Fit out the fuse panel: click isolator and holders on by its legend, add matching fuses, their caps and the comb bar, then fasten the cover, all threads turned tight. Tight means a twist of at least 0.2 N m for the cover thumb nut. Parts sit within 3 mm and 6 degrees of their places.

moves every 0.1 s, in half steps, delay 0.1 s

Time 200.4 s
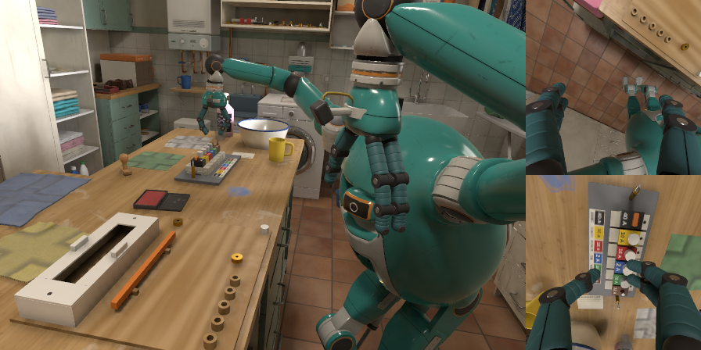C521 R460579564497600500400497501037t500473645i512527646m488527646e533536577 L534547358500600500469500595126t500575645i512426647m488426647e590524322

R537500378498452499500
R537500378498450499500
R537502378500448497500
R536502380500446497500
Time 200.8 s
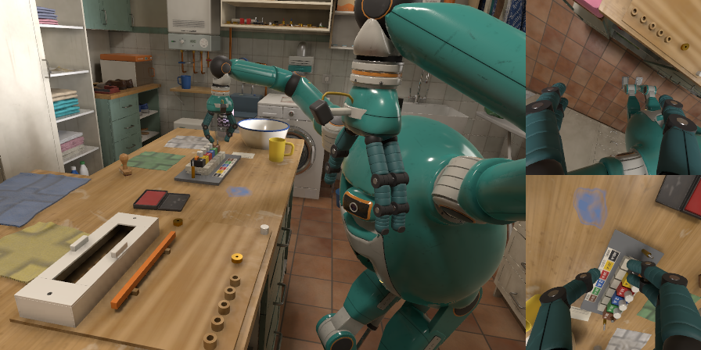C521 R469579538497600499406497466037t500473646i512527646m488527647e532536576 L534547358500600500469500595126t500575645i512426647m488426647e590524322

R536500380498444499500
R539500380498442499500e438508467
R540500381500442497500e429506455
R539498380500444497500
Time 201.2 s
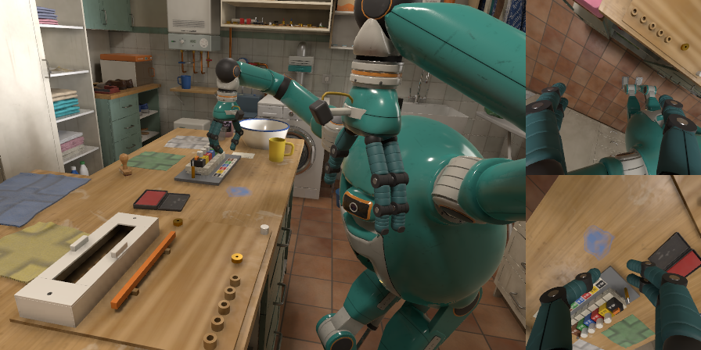C521 R477579512498600499427498431037t500473646i512527646m488527647e520538571 L534547358500600500469500595126t500575645i512426647m488426647e590524322

R540502381500446497500
R544500383500446500500
R546500383500448500500
R550500385500450500500e431500405
